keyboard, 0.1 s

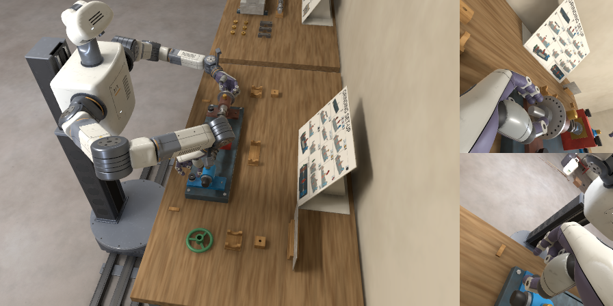R -135 963 790, 0 100 0, -99 0 15, 22, tips 15 21 124, 15 72 125, 6 44 74, -10 40 66, -21 39 60. L -13 1043 1336, -13 -3 -99, -96 -24 13, 28, tips 16 -29 122, 23 -69 124, 6 -75 124, -10 -40 63, -21 -40 57. Base. Camera 1145, 0 74 68, 100 0 0

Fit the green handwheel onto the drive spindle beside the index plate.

R> x1 L> d1 r14 w2 z12 thumb -1 12 3 index 0 -6 1 middle 0 -4 2 ring 0 0 1 little -1 0 2
